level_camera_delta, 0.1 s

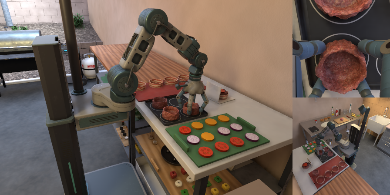R 244 493 898, 0 100 0, 36 0 93, 82, tips 0 -49 157, 51 0 158, 0 52 158, -50 0 158. Base. Camera 527, 0 44 90, 100 -1 0

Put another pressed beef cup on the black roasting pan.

R500501500500500500505t500497500i503500500m500503500r497500500 B500500500
